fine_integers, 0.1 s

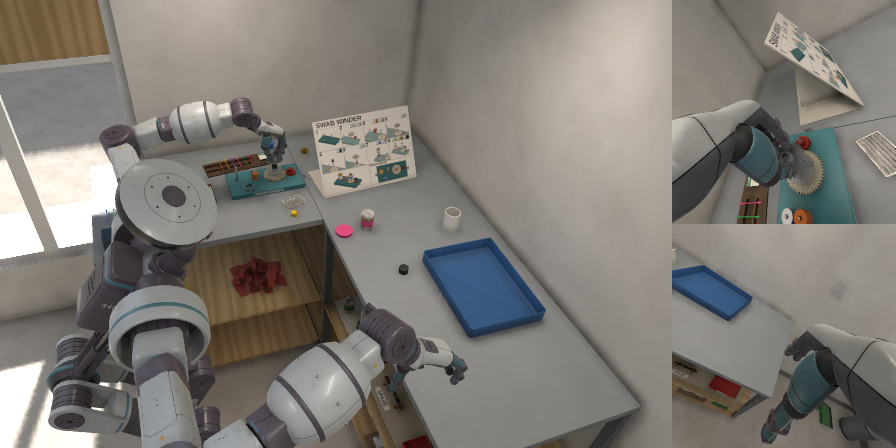R 661 -496 315, 0 0 -100, 100 0 0, 119, tips 21 -14 152, 30 130 154, 6 130 155. L 554 722 128, 0 -1 -100, -90 -44 0, 14, tips 21 -41 152, 33 -77 154, 8 -74 154. Base. Camera 239 -1111 1387, 23 72 -66, 96 -27 4
66138,-49558,31475,22208,22212,1,11900,2131,-1358,15191,2993,12958,15361,576,13025,15452,55410,72214,12826,26616,-16625,111,1408,2125,-4121,15247,3325,-7712,15390,848,-7427,15422,0,0,0

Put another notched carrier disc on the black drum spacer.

66135,-49561,31475,22208,22212,0,11900,2125,-1353,15192,2996,12954,15362,572,13022,15453,55411,72212,12326,26613,-16622,119,12,2111,-5040,14969,3254,-7271,15286,819,-7009,15240,-16,-17,0
